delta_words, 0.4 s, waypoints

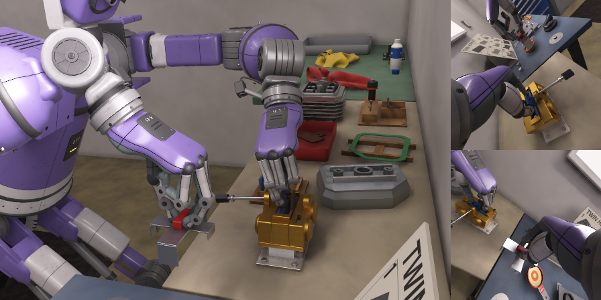R -74 282 498, 0 100 0, 95 0 -32, 7, tips 15 36 124, 24 58 125, 6 58 125, -10 43 56. L 69 337 645, 17 98 -7, 32 1 95, 17, tips 15 -25 124, 15 -69 126, 6 -45 72, -10 -40 66. Base. Camera 431, -3 37 93, 100 7 0

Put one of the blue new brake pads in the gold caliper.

R right 0 close 7t500513495i498495498m500493497r500499501 L right 12 near 5 tipnear 2 tipright 9 open 1t500500500i500501500m500501501r500500500 B500500500
